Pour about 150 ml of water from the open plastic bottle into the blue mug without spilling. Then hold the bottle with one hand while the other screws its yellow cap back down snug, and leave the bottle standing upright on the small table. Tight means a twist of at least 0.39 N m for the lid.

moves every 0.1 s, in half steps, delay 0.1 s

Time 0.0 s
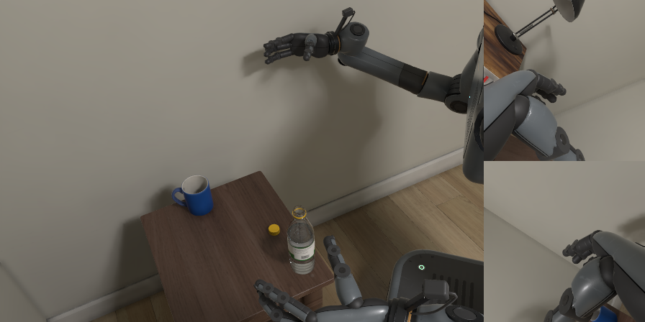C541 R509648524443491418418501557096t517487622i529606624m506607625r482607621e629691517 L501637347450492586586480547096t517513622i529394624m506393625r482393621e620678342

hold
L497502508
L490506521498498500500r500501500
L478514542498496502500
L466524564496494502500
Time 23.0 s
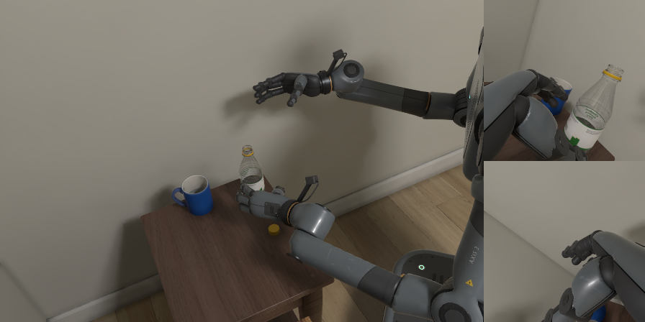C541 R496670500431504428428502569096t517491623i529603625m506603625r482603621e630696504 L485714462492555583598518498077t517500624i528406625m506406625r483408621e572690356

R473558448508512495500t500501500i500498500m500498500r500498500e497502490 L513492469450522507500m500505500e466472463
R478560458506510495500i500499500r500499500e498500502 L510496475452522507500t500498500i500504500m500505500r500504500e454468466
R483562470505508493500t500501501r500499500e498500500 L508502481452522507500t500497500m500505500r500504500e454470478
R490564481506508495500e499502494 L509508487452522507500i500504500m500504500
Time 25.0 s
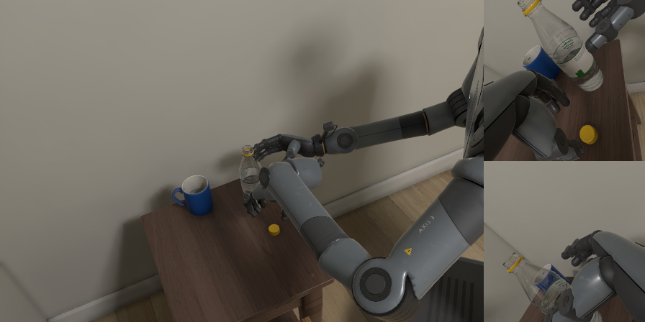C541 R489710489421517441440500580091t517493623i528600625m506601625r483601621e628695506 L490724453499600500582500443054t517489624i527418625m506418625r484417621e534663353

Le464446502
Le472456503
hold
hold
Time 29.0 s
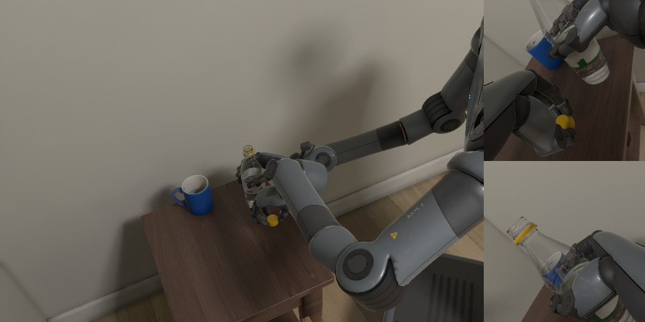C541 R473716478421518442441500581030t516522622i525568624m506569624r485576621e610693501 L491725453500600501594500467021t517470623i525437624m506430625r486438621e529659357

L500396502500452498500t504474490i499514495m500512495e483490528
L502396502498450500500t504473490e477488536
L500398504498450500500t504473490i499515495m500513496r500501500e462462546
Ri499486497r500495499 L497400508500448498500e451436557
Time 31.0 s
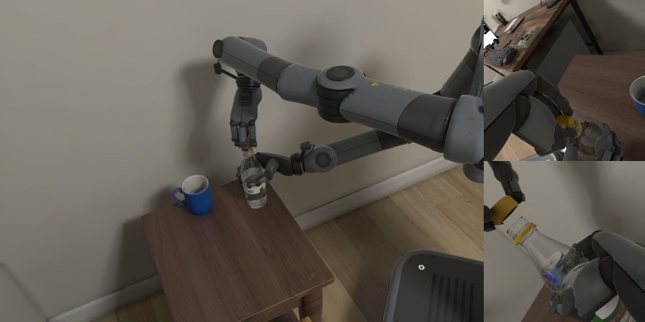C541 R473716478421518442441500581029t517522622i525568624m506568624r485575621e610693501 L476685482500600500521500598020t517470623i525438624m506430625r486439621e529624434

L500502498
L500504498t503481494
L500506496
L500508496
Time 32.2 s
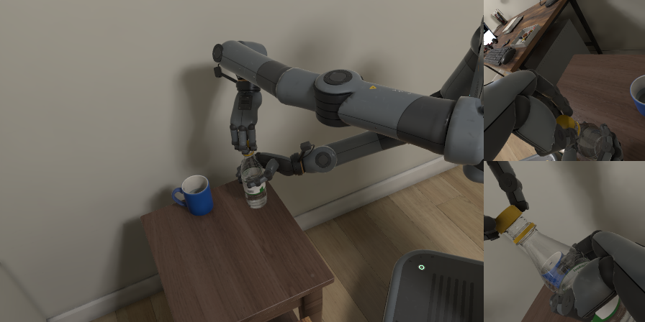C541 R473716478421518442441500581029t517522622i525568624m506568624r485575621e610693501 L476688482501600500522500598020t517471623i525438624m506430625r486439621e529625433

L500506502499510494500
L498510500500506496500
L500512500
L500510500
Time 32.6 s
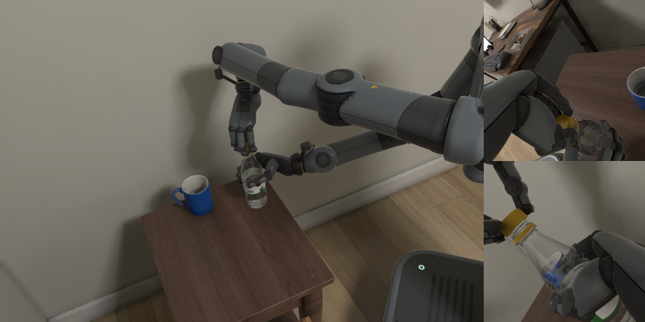C541 R473716478421518442441500581029t517523622i525568624m506568624r485575621e610693501 L476690482505600500527499596020t517471623i525438624m506430625r486439621e530626434

L500506500t502479493m500511496
L500500500t502476492i499510497m500512496
Lt502475491i499511497
hold
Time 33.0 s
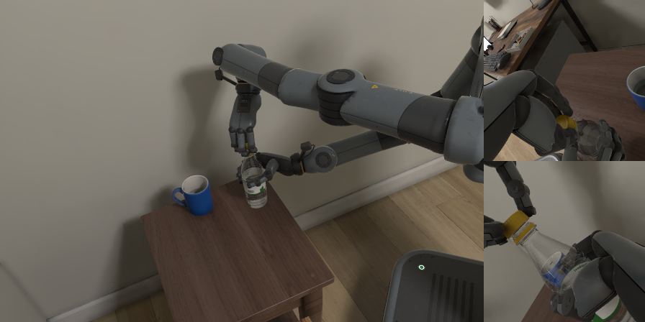C541 R473716478421518442441500581028t517523622i525568624m506568624r485575621e610693501 L476690482505600499527499596019t517470623i525438624m506430624r486439621e530626434

Lt503475491i499511496m500513495
hold
hold
Rt504523495i500487497r499496499 L500500502500518500500t503478492i499509497m500512496
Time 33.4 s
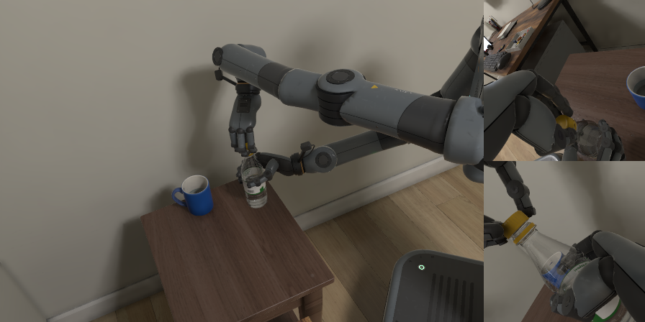C541 R473716478420518442441500581028t516523622i525568624m506568624r485575621e610693501 L476690482505600499527499596019t517470623i525438624m506431624r486439621e530626434

L502500504500538500500t503475491i499510497m500513496
L502500502500558500500i499511496
L504500502500576500500m500513495
L506500503500586500500t503473490i499513496m500514495
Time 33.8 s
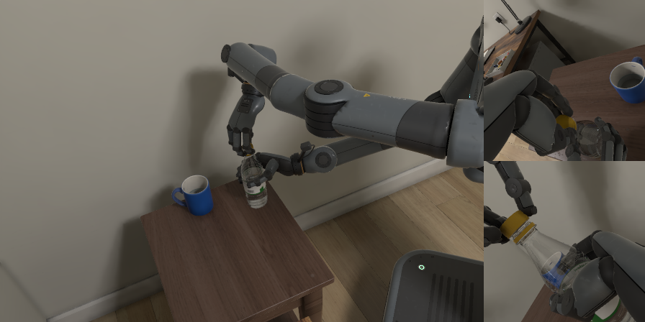C541 R473716478421518442441500581028t517522622i525568624m506568624r485575620e610693501 L477690483504600498564499577019t517470623i525438624m506430625r486439621e520624421

L508500503500590500500t504469487i499515495m500515494
L510500501500590500500t504466485i499517494m500516494
L510500501500590500500t504464483i499518492m500517493
L510502499500592498500i499519492m500518493r500502500
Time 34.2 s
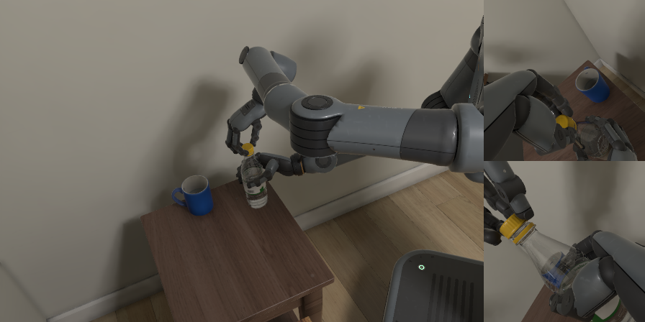C541 R473716478421518442441500581028t517522622i525568624m506567624r485575620e610693501 L478690483501600496598500518018t517469623i525439624m506430625r486439621e514619403

L510500499500592498500m500519493e488498415
L508500497500590500500
L506500495502590500500
L506500495502588498500
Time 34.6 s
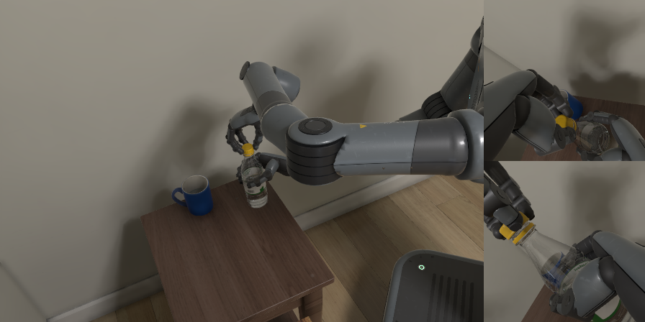C541 R473716478420518442441500581028t517522622i525567624m506567624r485575620e610693501 L480690482498600495587499450018t516469623i525439624m506430625r486440621e512619385

L504500496500582500500t504472489i499513496m500515495
L502500496500564500500t501490498i500504499m500505499
L500500496502544498500t500501500i500499500m500499500r500499500
Rt502523494i500488497r499497500 L498500498503524494500t500501500i500499500m500499500r500498500
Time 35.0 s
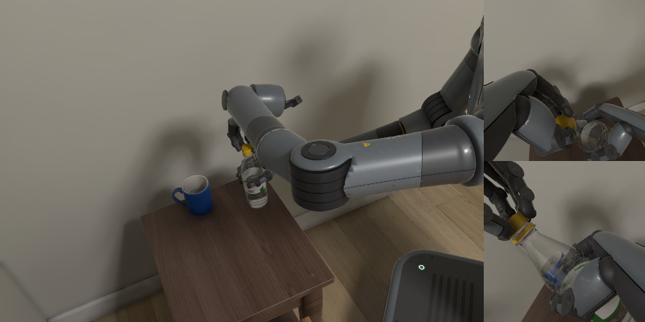C541 R473716478420518442441500581028t517522622i525567624m506567624r485575620e610693501 L481690481496600497552499415021t515471623i525438624m506429625r486440621e513623377

Ri500488497r499496500 L496500498505508491500t500501499i500499499m500498499r500497500
Ri500488497r499496499 L498500500505500493500t500501500i500499500m500498500r500497500
Rt502522495i500488498m500492497r499496499 L500500500502496498500t500506500i501494500m500495500r499493500
L500500502500478498500t501512500i501487500m500492500r499486500
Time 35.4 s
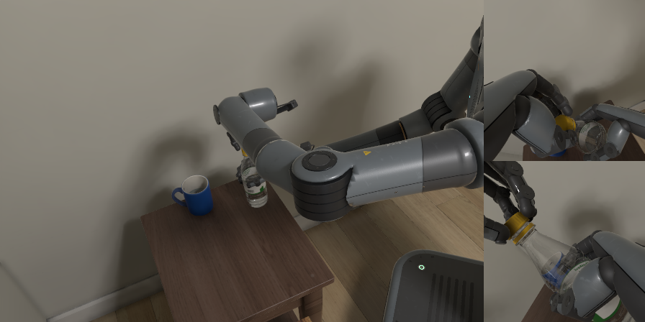C541 R473716478420518442441500581028t517523622i525567623m506567624r485574620e610693501 L480690481500600500550500413026t515473623i525435624m506426625r486436621e513624376

Ri500488497r499497499 L500500504500458498500t501510500m500495499r499489500
Ri500487497r499497499e500498500 L499500506500436500500t501506500i501493500m500499499r499492500e497484528
Ri500487497r499497500 L495500507500416500500m500503500
Ri500488498r499497500 L493498509500402500500
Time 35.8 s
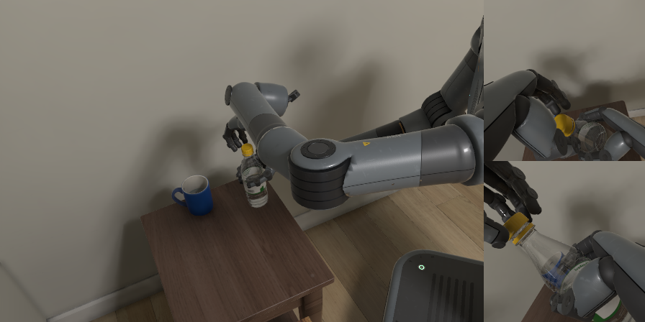C541 R473716478421518442441500581028t517523622i525567623m506567624r485574620e610693501 L480690482501600500583499445043t517483623i526424624m506422624r485424621e512621382

Ri500488497r499497500 L493498507498394500500
Ri500488497r499496499 L490500505498392500500
Ri500487497r499496499 L490500503498392502500
Rt503522495i500488497r499496499 L492500499498392502500
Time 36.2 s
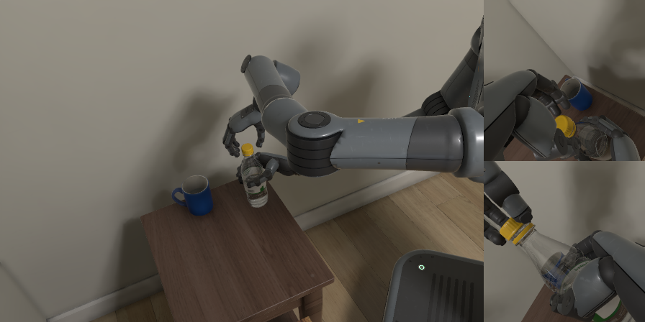C541 R473716478421518442441500581027t517523622i525567623m506567624r485574620e610693501 L477690483501600501597499523043t517483623i526424624m506424625r485424621e514621401

Ri500488497r499497499 L494500497500392500500
Ri500488497r499497499 L495500494500396498500
Ri500489498r499497499 L495500494500402498500t500498501i500501501m500502500r500503500
Ri500489498r499497500 L497500494500422500500t500495501i500504501m500505500r500505500
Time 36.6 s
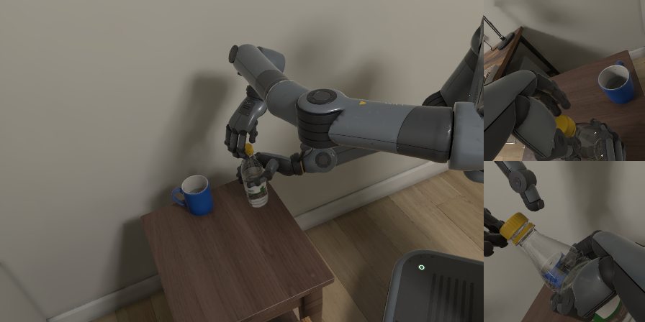C541 R473716478421518442441500581027t517523622i525567623m506567624r485574620e610693501 L476690482500600501552499586042t517483623i526424624m506424625r485424621e521625422

Ri500489498r499497500 L500500496498444500500t500495500m500505500r500505500
Ri500488497r499497500 L500500496498470500500t500495500i499506500m500505500r500505500
Ri500488497r499497499 L500500498500490500500t500495500i499507500m500505500r500505500
Ri500488497r499496499 Lt500496500i499507500m500505500r500505500
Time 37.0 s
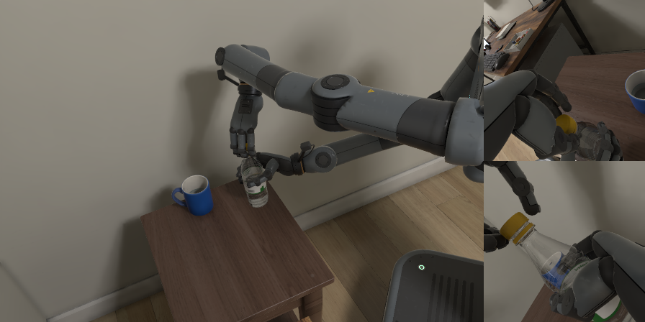C541 R473716478421518442441500581027t517523622i525567623m506567624r485574620e610693501 L476690481500600500527500596030t517477624i526430625m506430625r485431621e527626431

Ri500488498r499497499 Lt500495500i499507500m500505500r500506500
Ri500489498r499497499 L500500502t500495500i499507500m500500499r500506500
Ri500488497r499497499 Lt500500499i499507500r501506500
Ri500488497r499497500 Lt500498499i500503499m500502499r500505500
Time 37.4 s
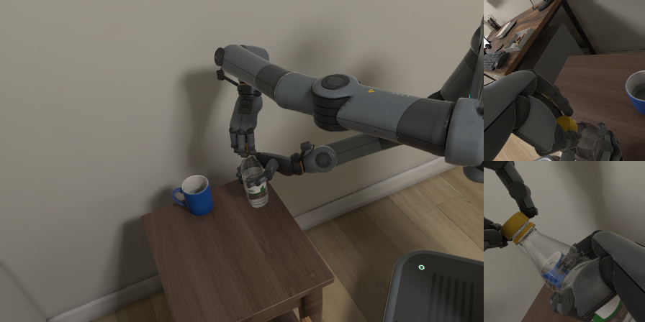C541 R473716478421518442441500581027t517523622i525568623m506567624r485574620e610693501 L476690481500600500527500596024t517474624i525437626m506430625r486438621e527626431

Rt502521495i500488497r499497500 Lt501485496i499509497m500507499
Ri500489498r499497500 Lt503472491i499514494m500510497
Ri500489497m500492496r499496499 Lt503470490i499516494m500511497
Ri500489497r499496499 Lm500512496r500501500
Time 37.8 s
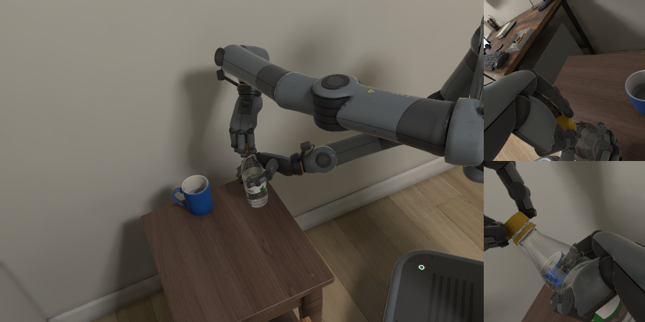C541 R473716478421518442441500581027t517523622i525567623m506567623r485574620e610693501 L476690481500600500527500596019t517471623i525440624m506431625r486441621e527626431

Ri500489497r499496499
Ri500490498r499497499
Ri500490498r499497499
Ri500490498r499497499
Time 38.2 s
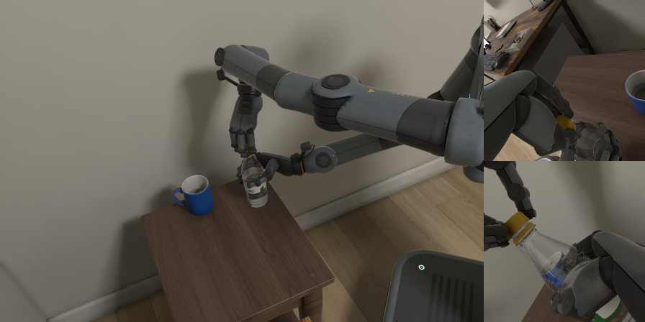C541 R473716478421518442441500581027t517523622i525567623m506567623r485574620e610693501 L476690481500600500527500596018t516471623i525441624m506431625r486442621e527626431

Ri500490498r498497499
Ri500490498r498497500 L500498500500502500500
Ri500490498r498497500 L500498500500514502500
Ri500489498r498497500 L502500502500532502500
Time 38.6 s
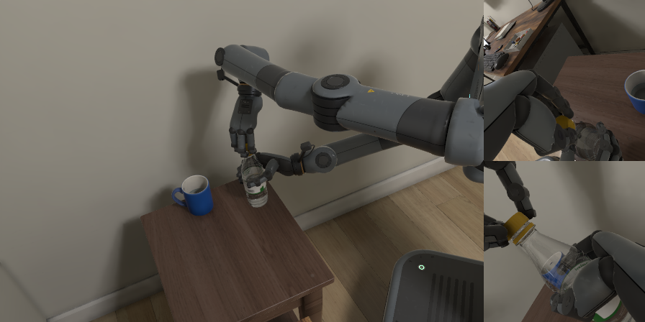C541 R473716478420517442441500581027t517523622i525567623m506567623r485574620e610693501 L476690482500600500531500595018t516471623i525441624m506431625r486442621e526626429

Ri500489498r498497499 L502498502500554500500e462498439
Ri500489498r498496499 L504500502500570500500
Ri500489498r498497499 L504500502500580500500t504472489i499515494m500514495
Ri500489497r498497499 L506500503500584500500t504469487i499517493m500515495
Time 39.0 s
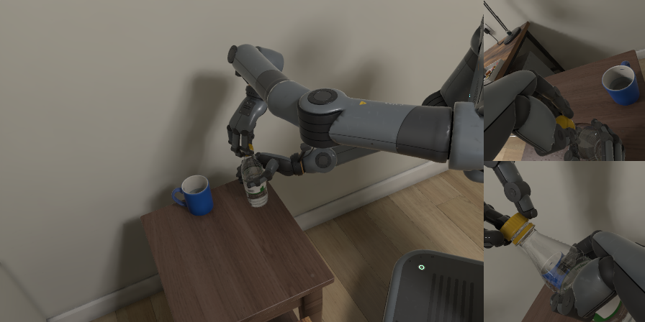C541 R473716478420518442441500581027t516523622i525568623m506567623r485574620e610693501 L476690482500600501573500568018t517470623i525441624m506431625r486442621e518624415

Ri500489497r498497500 L508500503500586500500t505465485i498519492m500516494
Ri500489497r498497500 L508500501500586500500t505464483i498520491m500517493
Ri500490498r498497500 L508500499500584500500
Ri500490498r498497499 L508500499500578500500t504471488i499516493m500514495
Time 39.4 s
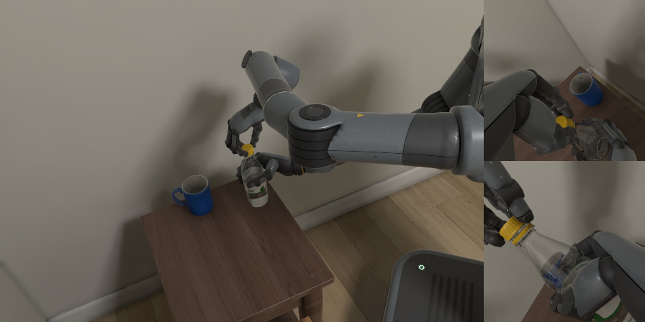C541 R473716478421518442441500581027t516523622i525567623m506567623r485573620e610693501 L478690483500600500600500509016t517469623i525441624m506431625r486441621e513621398

Ri500490498r498497499 L506500499500562500500t501489497i500506498m500506498
Ri500490498r498497499 L504500500500546500500t500501500i500499500m500499500r500499500
Ri500490498r498497500 L502500500500526500500t500501500i500499500
Ri500490498r498497500 Lt500501500i500499500m500499500r500498500
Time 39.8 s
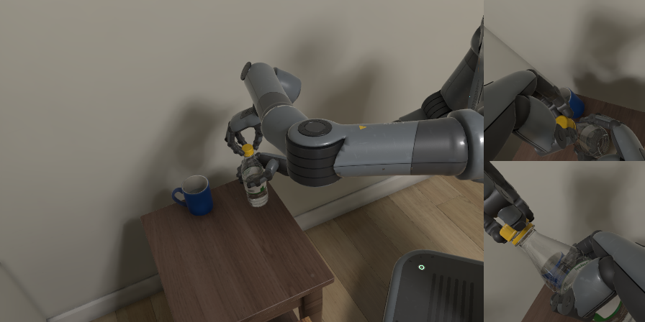C541 R473716478420518442441500581027t516523622i525567623m506567623r485573620e610693501 L479690482499600500596501473021t517472623i525439625m506429625r486441621e512620389

Ri500489498r498497499 Lt500502500i500499500m500498500r500497500
Rt503521495i500489498m500493497r498497499 L500500500500498498500t500505500i500495500m500495500r499494500
Ri500489498r498497499 L498500500500484498500t500512500i501485499m500490499r499488500
Ri500489497r498497500 L496500502500464500500t500510500i502483499m500493499
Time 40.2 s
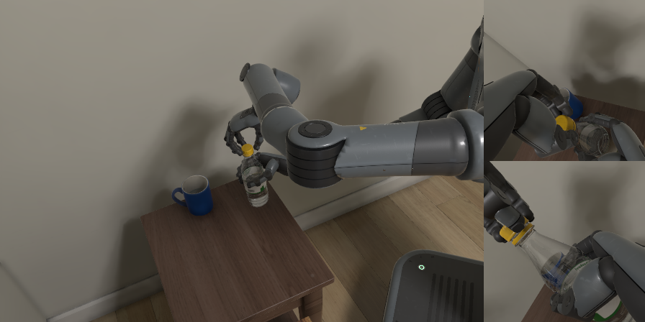C541 R473716478420518442441500581027t517524622i525568623m506567623r485573620e610693501 L479690482500600500597500478032t517477623i525433625m506424625r486434621e512620390

Ri500488497r498497500 L494498503500444500500t500506500i501489499m500498499r499489500
Ri500488497r498497500 L494498503500426500500i500498501m500503500
Ri501489498r498497499 L492496501500416500500i500502501e513516573
Ri501489498r498497499 L492496499500410500500
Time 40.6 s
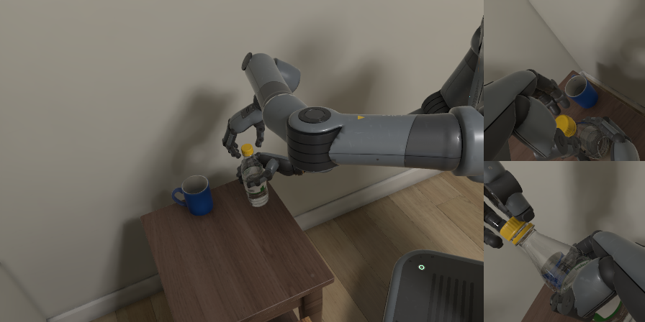C541 R473716478421518442441500581027t517524622i525567623m506567623r485573620e610693501 L477690483500600501596499530043t517483623i526423625m506423625r485424622e514622403

Ri501489498r498497499 L492498497500408500500m500501500
Ri501489498r498497499 L494498497500410500500
Ri501489498r498497500 L495498494500412500500
Ri501488498r498497500 L495498494500418500500t500498500i500503500m500503500r500503499
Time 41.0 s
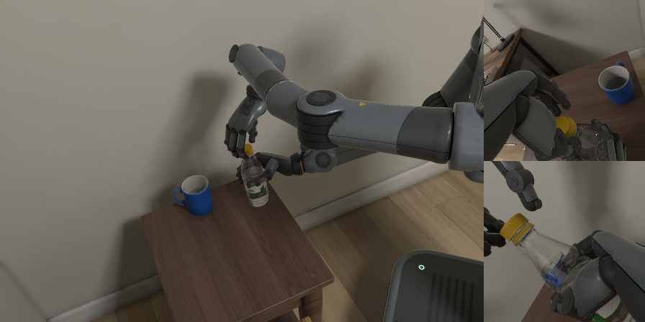C541 R473716478421518442441500581027t517524622i525568624m506567623r485573620e610693501 L476689482500600501554499584043t517483623i526424625m506424625r485423622e521625421

Ri501488497r498497500 L497500494498434500500t500496500i499505500m500505500r501506499
Ri501488497r498497499 L497500494500452500500t500496500i499505500m500505500
Ri501488497r498497499 L498500496500474502500t500496500i499505500m500505500r500505500
Ri501489498r498497499 Lt500497500i499506500m500505500r500504500
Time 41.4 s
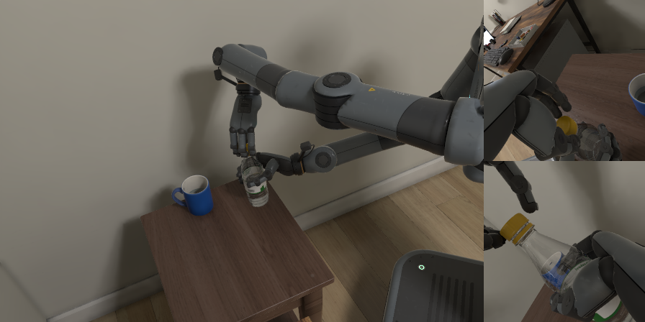C541 R473716478421518442441500581027t517524622i525567623m506567623r485573620e610693501 L476689481500600500519500598033t517479623i526429625m506429625r485429621e529626433

Ri501489498r498497499 L498500498500500500500t500497500i499506500m500505500r500504500
Ri501489498r498497500 Lt500496501i499506500m500500499r500504500
Ri501489498r498498500 L500500500i499506500m500499500r500504500
Rt502520496i501489498r498498500 Lt500496500i499506500r500504500
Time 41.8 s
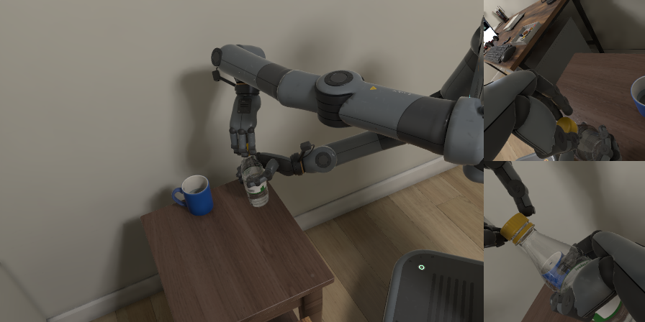C541 R473716478421518442441500581027t517524622i525568624m506567623r485573620e610693501 L476689481500600500519500598026t517476624i525436625m506430625r486434621e529626433

Ri501488498r498497499 Lt500500499i499506500r500504500
Ri501488497r498497499 Lt501487497i499507498m500504499r500504500
Ri501488497r498497499 Lt502474492i499513495m500507498r500503500
Ri501488497r498497499 Lt503472491i499513494m500508497
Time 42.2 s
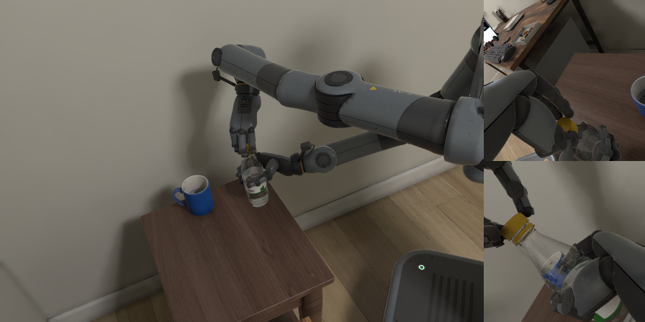C541 R473716478421518442441500581027t517523622i525567623m506567623r485573620e610693501 L476689481500600500519500598020t517472623i525440625m506431625r486439621e529626433

Rt503521495i501490498r498497500 Li499513494
Ri501490498m500493498r498497500 Lt502474490i499513494m500511496
Ri501490498r498497500 Lt503472488i499514494m500513495r500505498
Ri501490498r498497499 Lt503469486i499515494m500514495
